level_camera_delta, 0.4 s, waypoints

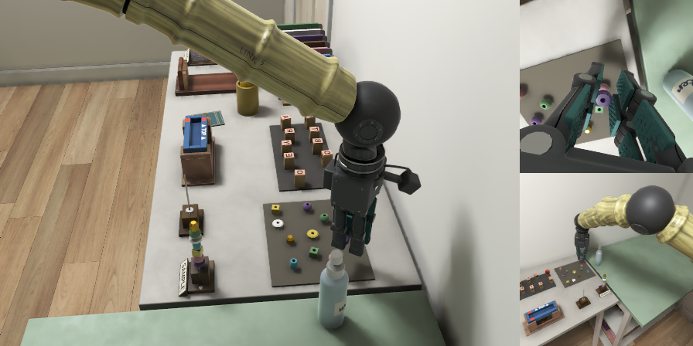R 131 615 592, 0 100 1, -49 0 -87, 18. Base. Camera 691, -2 63 78, 100 2 0

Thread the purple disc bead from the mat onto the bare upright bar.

R427452529499500501494 B500500500
